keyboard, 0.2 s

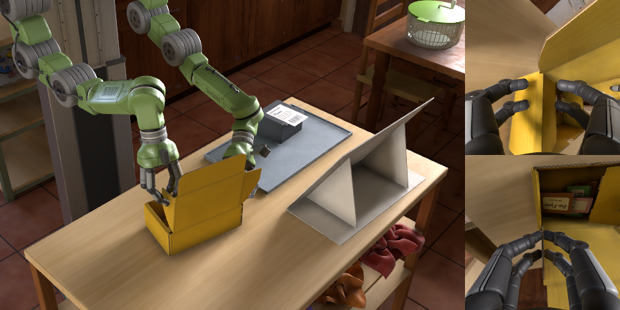R -137 900 1068, 15 96 -23, 85 -1 52, 0, tips 17 -6 146, 18 7 146, -18 8 147, -18 -7 146. L 28 988 1180, -14 55 -83, -57 -72 -38, 40, tips 18 28 130, 18 -28 131, -18 -28 130, -18 28 131. Base. Camera 1068, 1 59 81, 100 -3 0

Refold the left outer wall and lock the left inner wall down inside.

L> a2 f2 s2 i3 l5
